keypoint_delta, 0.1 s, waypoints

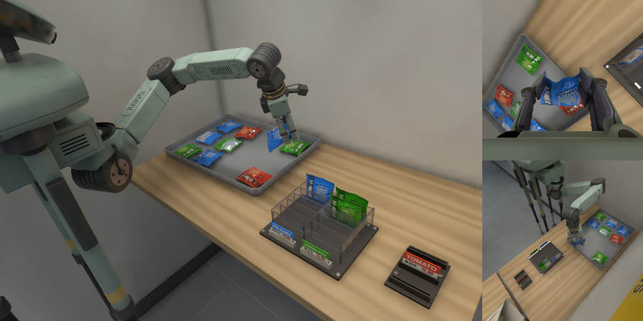R 91 436 846, 24 94 25, 1 26 -97, 57. Base. Camera 1438, -7 53 85, 99 12 0

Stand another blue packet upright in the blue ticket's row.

R493504412512472529561473548 B500500500
